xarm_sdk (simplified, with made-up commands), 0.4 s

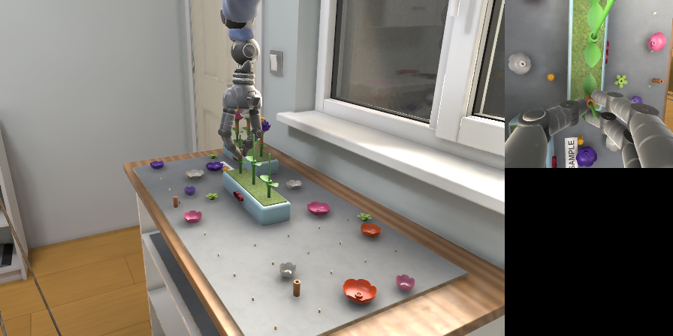R 730 7 132, -12 -9 -99, -99 8 11, 0, tips 0 -12 176, 15 13 179, -15 5 176. Base. Camera 262 -943 469, 44 83 -35, 88 -47 0
arm.set_servo_cartesian([730.2, 7.2, 132.2, 173.5, -5.8, -93.9])
arm.set_gripper_position(0)
arm.move_thumb(0.0, -11.8, 176.0)
arm.move_index(15.2, 12.6, 178.6)
arm.move_middle(-15.2, 5.5, 175.6)
base.move(0.0, 0.0, 0.0)

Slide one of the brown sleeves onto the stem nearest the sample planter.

arm.set_servo_cartesian([730.4, 7.2, 132.1, 173.5, -5.7, -93.9])
arm.set_gripper_position(19)
arm.move_thumb(0.0, -15.0, 176.0)
arm.move_index(15.2, 15.5, 178.2)
arm.move_middle(-15.2, 9.0, 175.6)
